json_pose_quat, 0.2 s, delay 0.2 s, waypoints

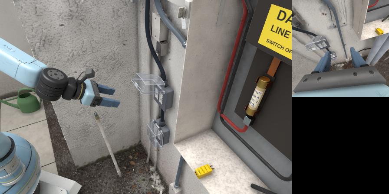R 776 172 1213, 65 56 -52, 63 -78 -4, 62. Camera 1093 -384 1748, -24 72 -65, 95 32 0
{"arm": {"position": [0.776, 0.172, 1.213], "rotation": [0.180, -0.824, -0.282, -0.457], "gripper": 0.062}}

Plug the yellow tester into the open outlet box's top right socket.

{"arm": {"position": [0.850, 0.106, 1.183], "rotation": [0.181, -0.818, -0.262, -0.478], "gripper": 0.056}}
